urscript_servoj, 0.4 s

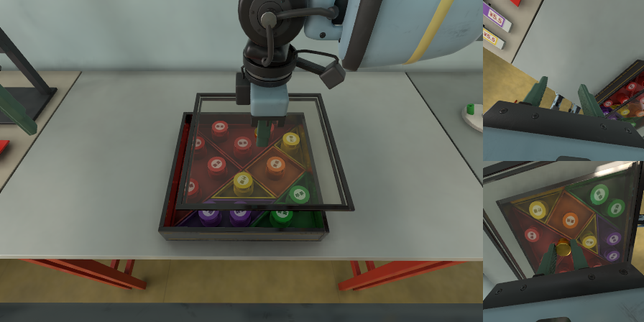R joints 138 18 -100 97 -76 84 -13, 492 -36 109, 0 0 -100, -100 1 0, 27. L joints 154 68 -105 117 -73 98 -107, 429 342 178, 0 -1 -100, 42 -91 0, 60. Torso joints 329. Base. Head 0 55. Camera 211 0 419, 58 0 -82, 0 -100 0
servoj([2.4089, 0.3152, -1.7449, 1.6906, -1.3253, 1.4576, -0.2259]) # right
rq_move(192) # right
servoj([2.6877, 1.1953, -1.8258, 2.0468, -1.2673, 1.7097, -1.8653]) # left
rq_move(116) # left
set_torso([0.329])
set_base([0.000, 0.000, 0.0000])
set_head([0.0015, 0.9578])

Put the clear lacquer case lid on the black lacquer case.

servoj([2.4086, 0.2357, -1.7514, 1.7070, -1.3237, 1.4238, -0.1375]) # right
rq_move(214) # right
servoj([2.6901, 1.1957, -1.8241, 2.0473, -1.2656, 1.7115, -1.8648]) # left
set_torso([0.328])
set_head([-0.0005, 0.9563])
